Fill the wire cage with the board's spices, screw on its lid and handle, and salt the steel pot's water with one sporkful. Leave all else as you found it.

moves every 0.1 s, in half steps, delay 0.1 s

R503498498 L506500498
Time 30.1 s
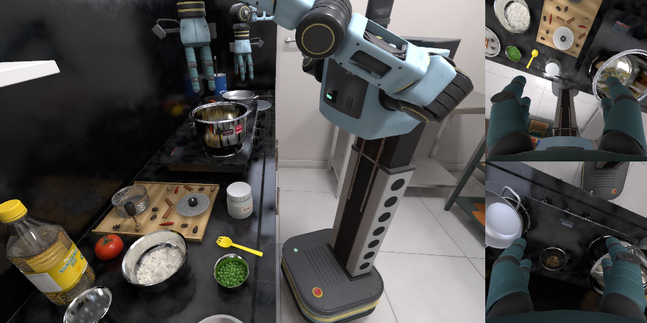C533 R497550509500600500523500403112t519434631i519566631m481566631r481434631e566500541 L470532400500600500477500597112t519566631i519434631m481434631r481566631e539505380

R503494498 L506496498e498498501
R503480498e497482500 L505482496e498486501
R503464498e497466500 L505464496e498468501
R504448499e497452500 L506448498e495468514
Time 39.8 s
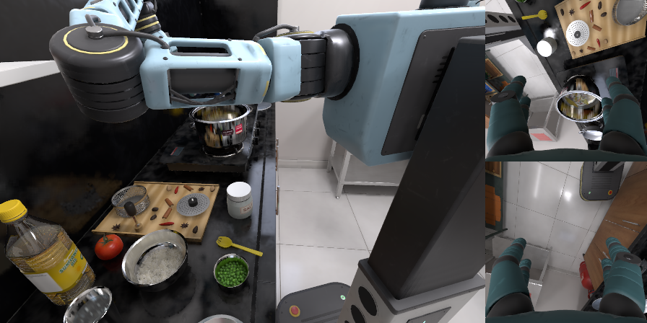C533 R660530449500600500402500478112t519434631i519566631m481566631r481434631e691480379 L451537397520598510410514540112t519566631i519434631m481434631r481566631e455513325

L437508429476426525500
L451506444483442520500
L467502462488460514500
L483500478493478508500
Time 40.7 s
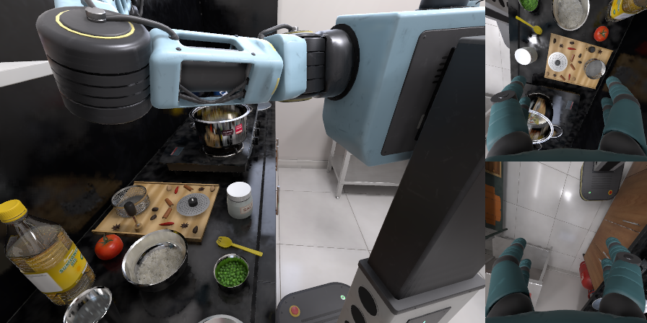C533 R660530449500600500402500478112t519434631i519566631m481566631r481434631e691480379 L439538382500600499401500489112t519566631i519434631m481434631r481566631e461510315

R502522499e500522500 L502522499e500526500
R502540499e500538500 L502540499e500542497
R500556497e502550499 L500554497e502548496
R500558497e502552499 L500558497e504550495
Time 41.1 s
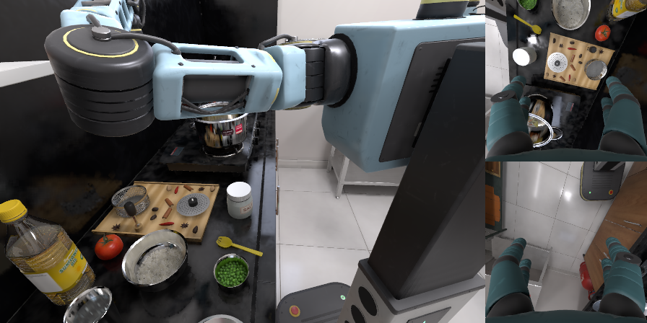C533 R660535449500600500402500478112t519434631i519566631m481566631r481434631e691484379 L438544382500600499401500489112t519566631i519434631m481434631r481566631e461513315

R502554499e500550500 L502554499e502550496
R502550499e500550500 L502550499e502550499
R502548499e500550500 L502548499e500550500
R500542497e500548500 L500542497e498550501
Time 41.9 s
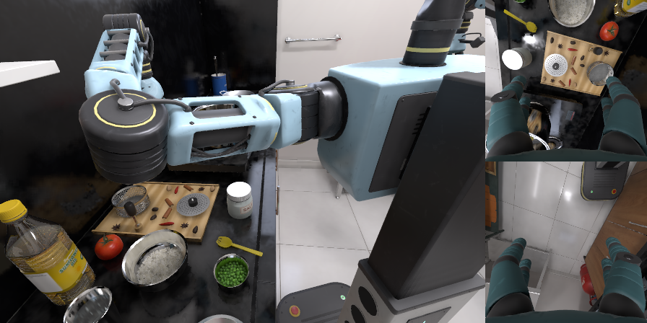C533 R660550449500600500402500478112t519434631i519566631m481566631r481434631e691500379 L438558382500600499401500489112t519566631i519434631m481434631r481566631e461530315

hold
hold
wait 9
L508522494501502502500t500494500i500506500m500506500r500494500e514486482
L514548489501506502500t500488500i500512500m500512500r500488500e528470467
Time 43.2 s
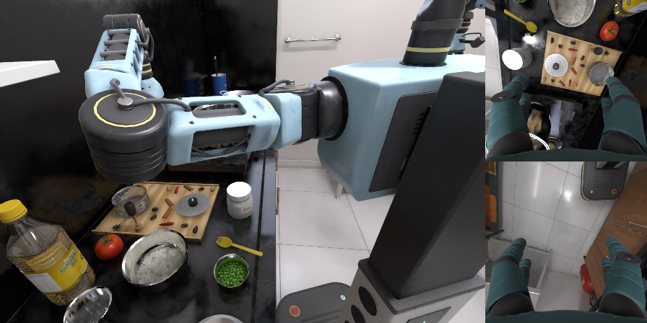C533 R660550449500600500402500478112t519434631i519566631m481566631r481434631e691500379 L438559382500600499401500489112t519566631i519434631m481434631r481566631e461530315

L523578480500510500500t500488500i500512500m500512500r500488500e536468458
L528598477502512499500t500489500i500511500m500511500r500489500
L532612473502514499500t500489500i500511500m500511500r500489500
L532618473502516499500t500489495i500511497m500511497r500489497
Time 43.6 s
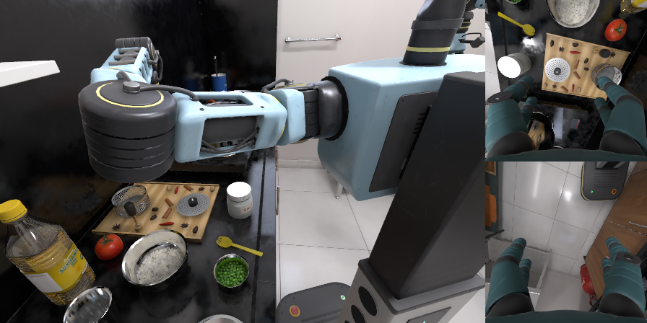C533 R660550449500600500402500478112t519434631i519566631m481566631r481434631e691500379 L442571380500600499400500494090t519553631i519446631m481446631r481554631e466525308

L532618473500516500500t500489490i500511493m500511493r500489493
L534618472500516500500t500483482i500513486m500513486r500487486e515500484
L534618472501516502500t500486485i500516483m500516483r500484483e510502490
L534618472503516500500t500489489i500513486m500513486r500487486e503502498
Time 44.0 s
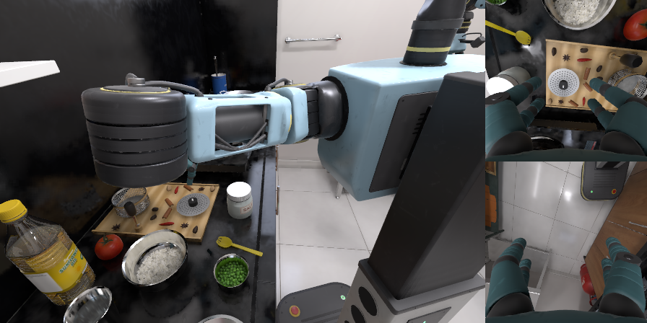C533 R660550449500600500402500478112t519434631i519566631m481566631r481434631e691500379 L448594375500600499400500504061t519537622i519460626m481460626r481540626e470524304

L532616473502516499500t500491494i500510490m500510490r500490490e494502505
L531608474500516500500t500492497i500508494m500508494r500492494e485504514
L526588481500512500500t500498498i500508496m500508496r500492496e484506515
L519566486501508502500t500497499i500502498m500502498r500498498
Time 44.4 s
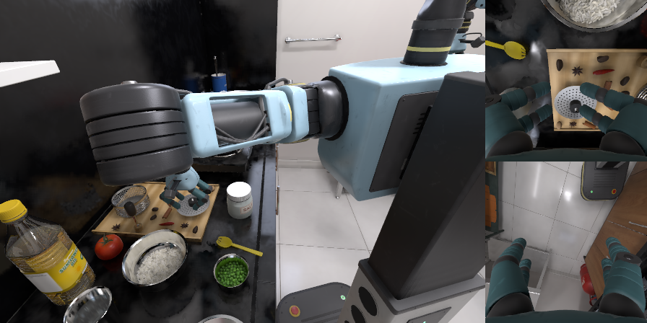C533 R660550449500600500402500478112t519434631i519566631m481566631r481434631e691500379 L454615371500600500401500514032t519523610i519474611m481474611r481526611e470525305

L511538492i500503499m500503499r500497499
L504514495500502500500t500497498i500503498m500503498r500497498
L500502497t500499500i500501500m500501500r500499500
Li500501500m500501500r500499500
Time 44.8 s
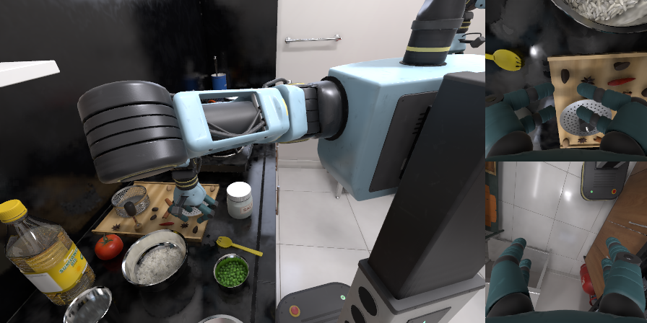C533 R660550449500600500402500478112t519434631i519566631m481566631r481434631e691500379 L456624369500600500402500518025t519520609i519479609m481479609r481521609e468526307

hold
L500502500
L502518499
L502534499
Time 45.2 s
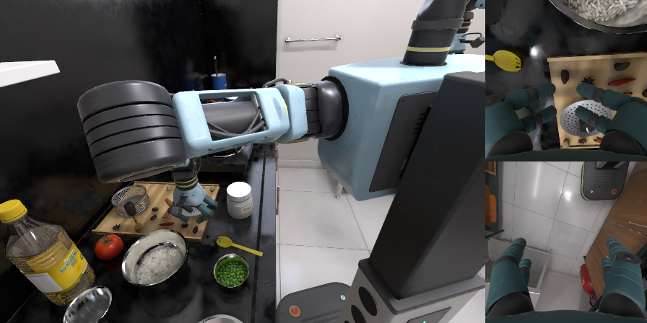C533 R660550449500600500402500478112t519434631i519566631m481566631r481434631e691500379 L456625369500600500402500518024t519520609i519480609m481480609r481520609e467526307

L502542499
L502540499
L500526500
hold
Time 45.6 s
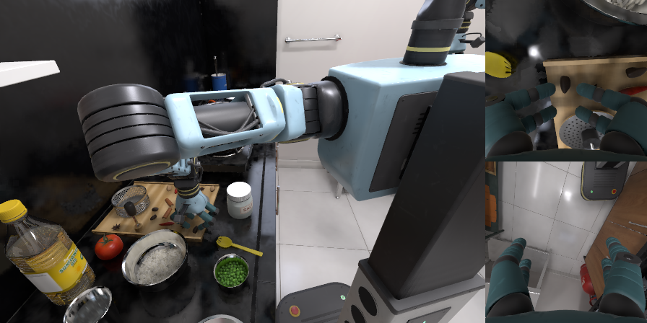C533 R660550449500600500402500478112t519434631i519566631m481566631r481434631e691500379 L456632369500600500402500518024t519520609i519480609m481480609r481520609e464528310

hold
hold
hold
L502504499
L502508499
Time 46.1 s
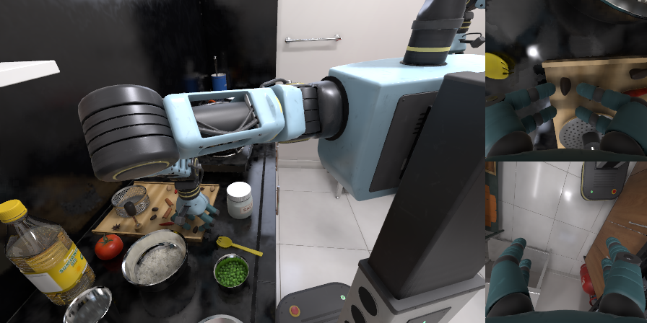C533 R660550449500600500402500478112t519434631i519566631m481566631r481434631e691500379 L456633369500600500402500518024t519520609i519480609m481480609r481520609e464528311

L500510500
L499510498
L502500499
hold
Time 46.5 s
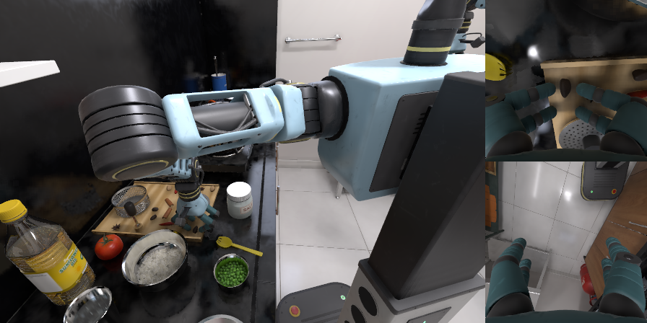C533 R660550449500600500402500478112t519434631i519566631m481566631r481434631e691500379 L456634369500600500402500518024t519520609i519480609m481480609r481520609e463528312

hold
hold
hold
Lt500501500
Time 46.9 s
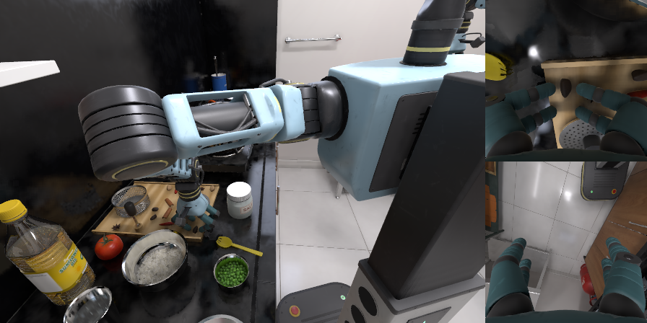C533 R660550449500600500402500478112t519434631i519566631m481566631r481434631e691500379 L456634369500600500402500518024t519520609i519480609m481480609r481520609e463528312

hold
hold
L500498497
L499496496t500495500i500505500m500505500r500495500
hold
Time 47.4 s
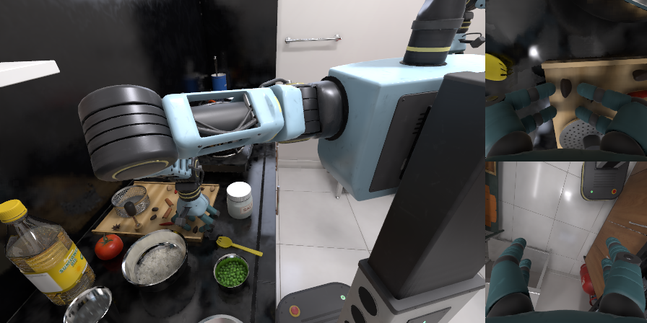C533 R660550449500600500402500478112t519434631i519566631m481566631r481434631e691500379 L456634369500600500402500518024t519520609i519480609m481480609r481520609e463528312

Lt500495500i500505500m500505500r500495500
Lt500495500i500505500m500505500r500495500
Lt500495500i500505500m500505500r500495500
Lt500495500i500505500m500505500r500495500
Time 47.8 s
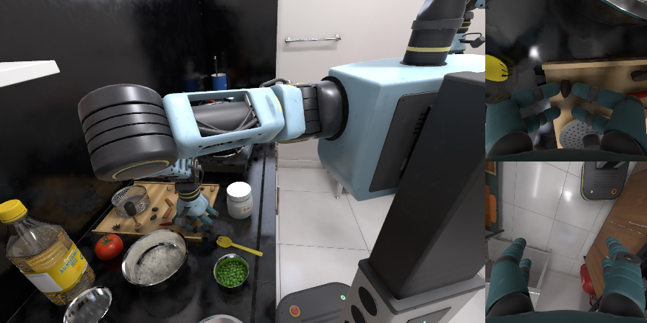C533 R660550449500600500402500478112t519434631i519566631m481566631r481434631e691500379 L456633368500600500402500518011t519514609i519486609m481486609r481514609e464528311

Lt500495500i500505500m500505500r500495500
Lt500501500i500499500m500505500r500495500
Lm500505500r500495500
Lm500505500r500495500
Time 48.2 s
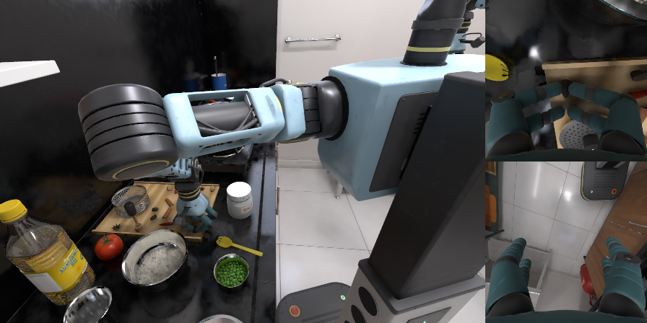C533 R660550449500600500402500478112t519434631i519566631m481566631r481434631e691500379 L456633368500600500402500518007t519511609i519488609m481491609r481509609e464528311

Lt500497499i500503499m500501499r500499499
Lt500496498i500506497m500502497r500498497
Lt500496498
L502498499
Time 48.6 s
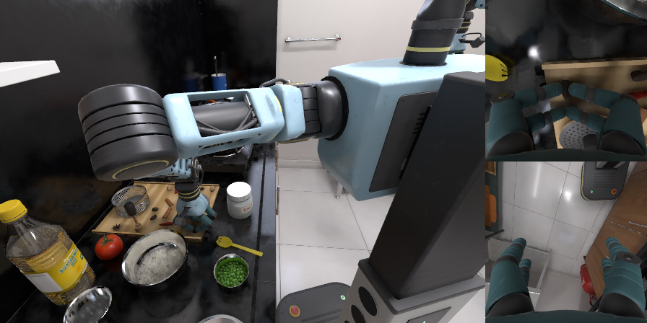C533 R660550449500600500402500478112t519434631i519566631m481566631r481434631e691500379 L456633368500600500402500518005t519510609i519489608m481493608r481507608e463528311

Lt500497498m500503498r500497498
L500496500t500496498i500505498
Lm500504498r500496498
L499496498i500506496m500504497r500496497
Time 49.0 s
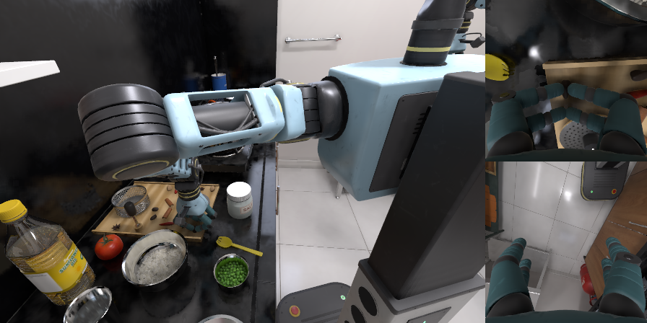C533 R660550449500600500402500478112t519434631i519566631m481566631r481434631e691500379 L456633368500600500402500518003t519509608i519490608m481494607r481506607e464528311

L499494498t500496498i500507495m500505497r500495497
L500486497i500508495m500506496r500494496
L502480499t500495497i500508494
L502482499i500509493m500507495r500493495
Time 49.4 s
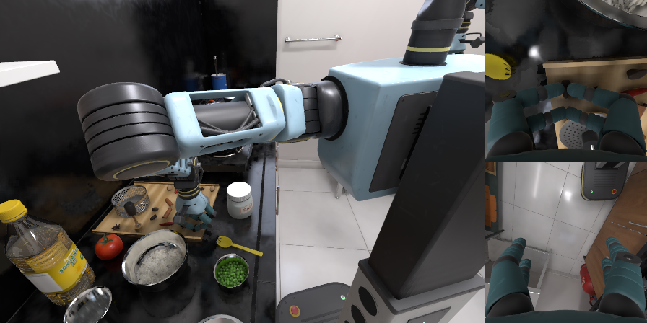C533 R660550449500600500402500478112t519434631i519566631m481566631r481434631e691500379 L456631368500600500402500518002t519509608i519490609m481494607r481506607e464527310

Li500510493
Lt500494496i500510492m500508494r500492494
hold
Li500511491
L500496500
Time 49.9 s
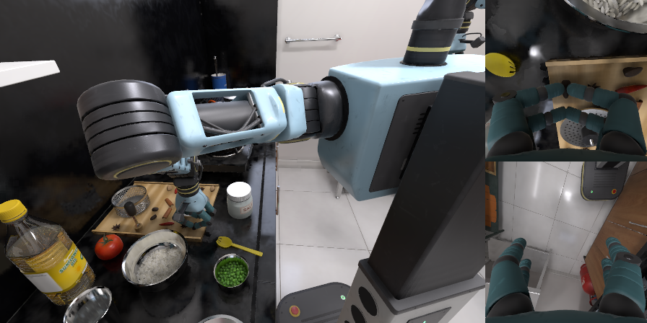C533 R660550449500600500402500478112t519434631i519566631m481566631r481434631e691500379 L456630368500600500402500518002t519509608i519490609m481495607r481505607e465526309

L497476500
L494450502500498500500
L480420507500492500500
L464406515500486500500e524492475
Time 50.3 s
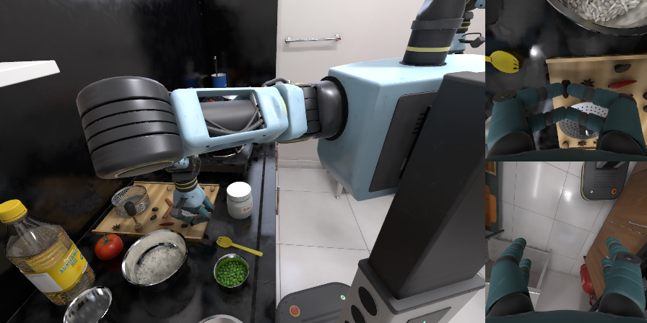C533 R660550449500600500402500478112t519434631i519566631m481566631r481434631e691500379 L455624368500600500402500517002t519509608i519490609m481495607r481505607e467525308

L435412526500478500500e504506495
L411430539502470499500e482518516
L393458547502464499500e461524539
L384480552500460500500
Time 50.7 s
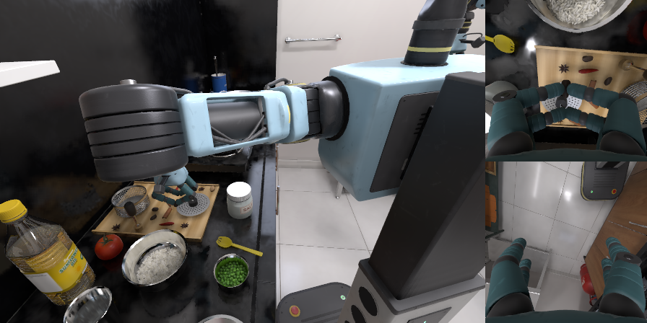C533 R660550449500600500402500478112t519434631i519566631m481566631r481434631e691500379 L443609374500600500400500503002t519509608i519490609m481495607r481505607e468525306

L381492551500460500500
L381498551501460502500
L381500551500460503500
L383504550500458503500
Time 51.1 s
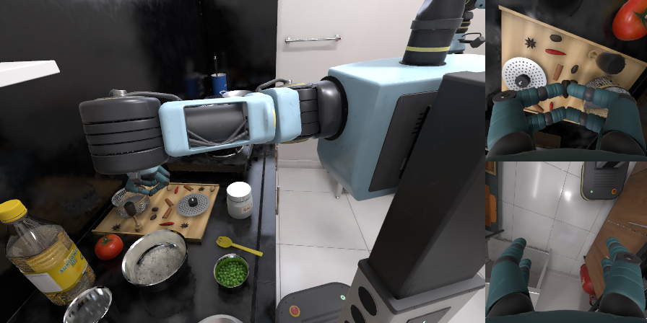C533 R660550449500600500402500478112t519434631i519566631m481566631r481434631e691500379 L421607383501600500403501478002t519509608i519490609m481495607r481505607e459530318

L392518546500462503500
L405534541500468503500
L430550530501476504500
L454562519501482504500
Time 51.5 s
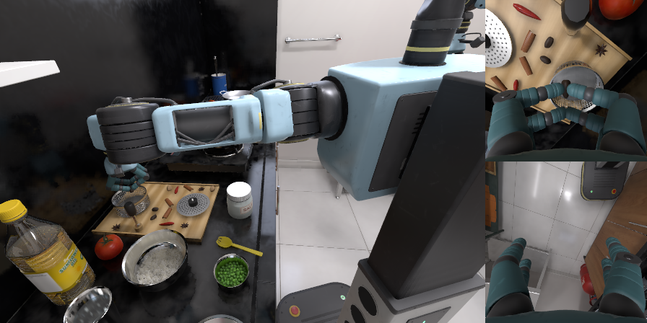C533 R660550449500600500402500478112t519434631i519566631m481566631r481434631e691500379 L402611391502600500410502456002t519509608i519490609m481495607r481505607e452537334

L474562509
L488556504t500496498i500509493m500506496r500494496
L496536501t500499500i500503498m500502499r500498499
Lt500501500i500499500m500499500r500501500
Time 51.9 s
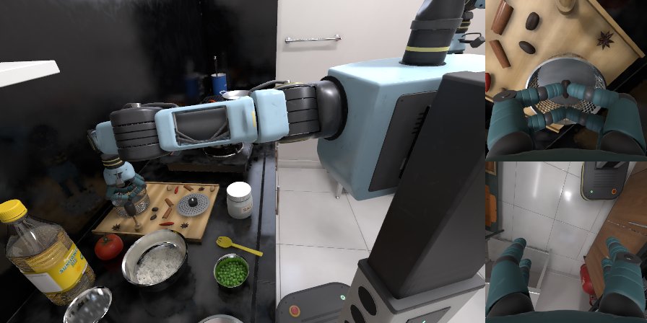C533 R660550449500600500402500478112t519434631i519566631m481566631r481434631e691500379 L397622393501600500413501451002t519509608i519490609m481495607r481506607e450542344

Lt500503500i500496500m500497500r500503500
Lt500508500i500492500m500491500r500509500
Li500493500m500491500r500509500
Lm500492501r500508501
